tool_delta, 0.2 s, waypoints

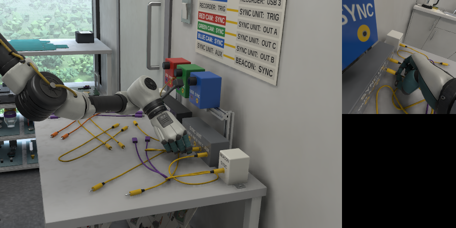R 60 472 1069, 41 90 13, 37 -3 -93, 0, tips 16 38 106, 19 53 109, 7 45 63, -10 43 56, -22 42 51. Base. Camera 494, 1 31 95, 100 -3 0

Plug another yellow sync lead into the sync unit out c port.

R504500502500500500500t501504498i501495497m500499502r500500502l501499502 B500500500
